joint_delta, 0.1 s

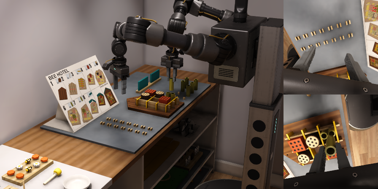R joints 110 -7 -107 111 -65 12 119, 385 29 930, 0 -1 -100, -100 3 0, 23. L joints 117 45 -122 105 -74 15 27, 510 362 959, 0 0 -100, 87 -50 0, 68. Torso joints 698. Base. Camera -487 1998 1681, 44 -82 -36, -88 -47 0

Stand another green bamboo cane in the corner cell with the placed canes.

R486470486474514488492494 L500498501499500501501500 B500500500
